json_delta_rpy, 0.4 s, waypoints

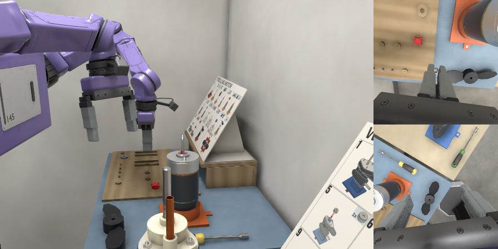R 413 -146 335, 13 -11 -98, -63 -77 0, 94. L 440 160 194, 0 1 -100, 8 -100 -1, 9. Base. Camera 598 -827 535, -3 97 -26, 100 3 0

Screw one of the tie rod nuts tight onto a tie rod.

{"right": {"position": {"x": 0.2, "y": -0.1, "z": -0.1}, "rotation": {"roll": 0.1, "pitch": 0.0, "yaw": 0.0}}, "left": {"position": {"x": 93.2, "y": -104.4, "z": 97.9}, "rotation": {"roll": 0.0, "pitch": 0.1, "yaw": -3.6}, "grip": 0.06}, "base": {"forward": 0.0, "left": -0.1, "turn_left": 0.0}}
